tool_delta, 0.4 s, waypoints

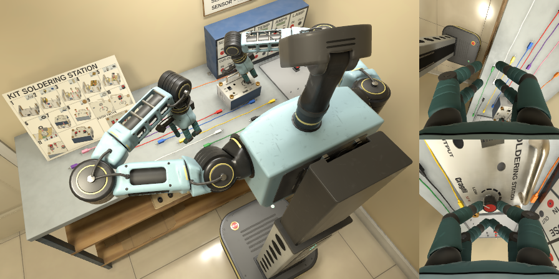R 129 863 875, 36 92 15, -38 0 93, 16, tips 19 -15 130, 19 18 130, -19 6 130, -19 -4 130. L -119 742 506, 0 100 0, -72 0 70, 21, tips 18 18 131, 19 -19 131, -19 -19 131, -19 19 131. Base. Camera 963, -4 84 54, 100 5 0

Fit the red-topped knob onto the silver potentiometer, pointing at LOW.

R501500503500500500484t500532480i500452459m500458458r500543456 Li500500500m500501500r500500500 B500500500
